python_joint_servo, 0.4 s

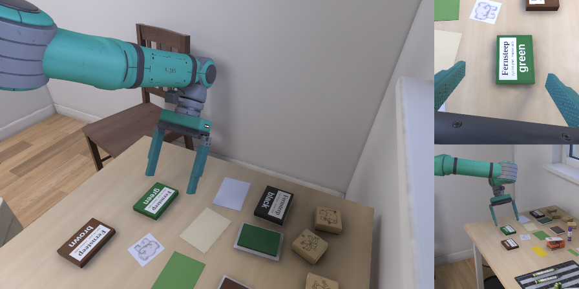R joints 71 83 -115 107 71 -105 4, 416 -312 795, -42 -43 -80, -62 78 -10, 128. Camera 384 -813 1261, 24 77 -59, 95 -30 -1
arm.servo_j([1.240, 1.440, -2.012, 1.859, 1.244, -1.830, 0.069])
arm.gripper.move(0.128)

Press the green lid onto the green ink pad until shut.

arm.servo_j([1.248, 1.450, -2.053, 1.877, 1.248, -1.835, -0.056])
